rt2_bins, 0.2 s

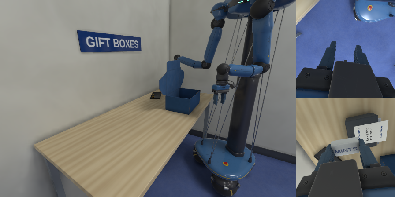R 362 -491 193, 3 -6 -100, -68 73 -6, 59. L 305 248 136, 0 0 -100, -100 -3 0, 44. Base. Camera 898 1068 471, -12 -94 -31, -99 14 -4

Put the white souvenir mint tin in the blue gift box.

0 99 147 135 127 133 140 125 128 128 128 128 128 128 136 128 128 128
